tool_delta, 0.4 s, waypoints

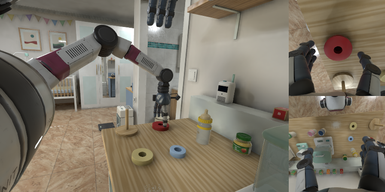R 59 -106 278, 0 100 0, -37 0 93, 126, tips 0 -75 145, 23 74 147, 0 74 147, -23 74 147. L 102 275 702, 0 100 0, 12 0 -99, 116, tips 0 67 145, 23 -66 147, 0 -66 147, -23 -66 147. Camera 324, 1 21 98, 100 -3 0

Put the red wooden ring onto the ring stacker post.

R500500500 L499501505500500500501t500500500i500500500m500500500r500500500
